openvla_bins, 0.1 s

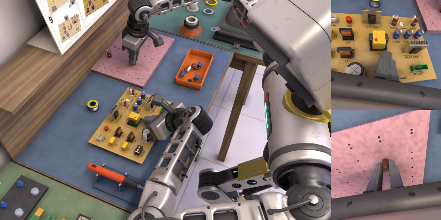R -109 -177 1108, -17 59 79, -39 70 -60, 14. L -52 31 948, -62 2 78, 63 -58 51, 0. Base. Camera 1535, 3 -64 -76

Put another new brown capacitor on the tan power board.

129 125 124 128 128 128 1 128 128 128 128 128 128 0 128 128 128
